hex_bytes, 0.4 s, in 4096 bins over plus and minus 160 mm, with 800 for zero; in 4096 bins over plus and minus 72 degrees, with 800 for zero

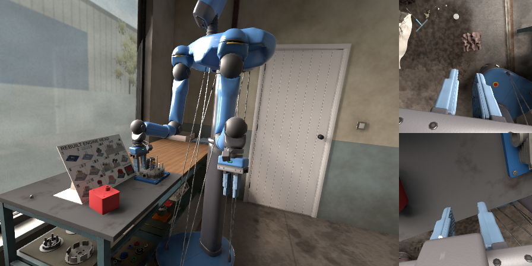R -290 379 966, 6 100 6, 46 -8 89, 37. L 133 301 602, 1 98 -18, -80 11 59, 24. Base. Camera 527, 1 17 99, 100 -8 0

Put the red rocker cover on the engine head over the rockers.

88662B7E37ED80162F9AD800800800800800800BE1800800800
